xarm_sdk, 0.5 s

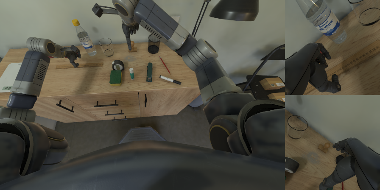R 577 26 186, 0 0 -100, 100 0 0, 96, tips 15 -12 123, 21 106 124, 4 106 125, -13 107 122, -28 104 102. L 597 365 34, 0 0 -100, -100 0 0, 28, tips 16 -17 107, 16 -77 107, 6 -43 75, -10 -40 66, -22 -39 60. Camera 95 -3 534, 43 -3 -90, -8 -100 0
right.set_servo_cartesian([577.4, 25.6, 185.8, -179.8, 0.1, 90.1])
right.set_gripper_position(850)
right.move_thumb(14.9, -12.0, 123.1)
right.move_index(21.1, 105.6, 124.2)
right.move_middle(3.9, 106.3, 125.3)
right.move_ring(-12.6, 106.7, 121.6)
right.move_little(-28.2, 104.3, 102.2)
left.set_servo_cartesian([597.0, 364.7, 33.9, -179.9, 0.2, -90.1])
left.set_gripper_position(248)
left.move_thumb(15.9, -17.1, 106.5)
left.move_index(16.3, -76.8, 107.1)
left.move_middle(6.0, -43.4, 74.6)
left.move_ring(-10.1, -39.9, 66.3)
left.move_little(-21.7, -39.3, 59.7)

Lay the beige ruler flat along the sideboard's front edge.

right.set_servo_cartesian([577.3, 25.5, 185.8, -179.9, 0.0, 90.1])
left.set_servo_cartesian([597.6, 362.3, 1.2, -180.0, 0.1, -90.1])
left.set_gripper_position(247)
left.move_thumb(16.5, -17.3, 106.3)
left.move_index(16.3, -77.0, 107.2)
left.move_middle(6.0, -43.4, 74.7)
left.move_ring(-10.2, -40.0, 65.5)
left.move_little(-21.5, -39.3, 59.8)
